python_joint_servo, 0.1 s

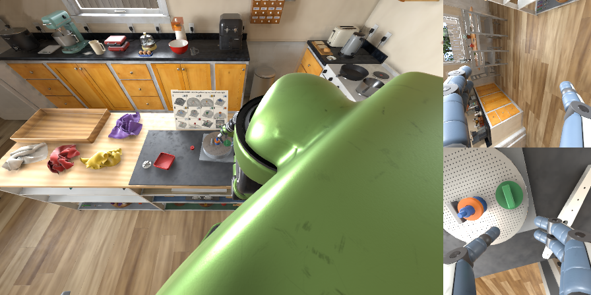R joints 56 6 102 38 -96 111, 378 -538 144, -1 -1 -100, -93 -36 2, 51, tips 0 -35 146, 12 33 147, -12 33 147. L joints 30 -18 140 0 -107 0, 408 408 266, 71 41 -57, -49 -28 -82, 126, tips 0 75 145, 12 -74 147, -12 -74 147. Torso joints 768. Base. Head -54 56. Camera 74 -59 922, 33 -45 -83, -81 -59 0
right.servo_j([0.969, 0.103, 1.776, 0.665, -1.669, 1.938])
right.gripper.move(0.051)
right.move_thumb(0.000, -0.035, 0.146)
right.move_index(0.012, 0.033, 0.147)
right.move_middle(-0.012, 0.033, 0.147)
left.servo_j([0.519, -0.306, 2.438, -0.002, -1.864, 0.004])
left.gripper.move(0.126)
left.move_thumb(0.000, 0.075, 0.145)
left.move_index(0.012, -0.074, 0.147)
left.move_middle(-0.012, -0.074, 0.147)
torso.move(0.768)
base.move(0.000, 0.000, 0.000)
head.move(-0.938, 0.974)

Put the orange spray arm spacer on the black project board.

right.servo_j([0.872, 0.227, 1.673, 0.685, -1.702, 1.934])
right.move_index(0.012, 0.034, 0.147)
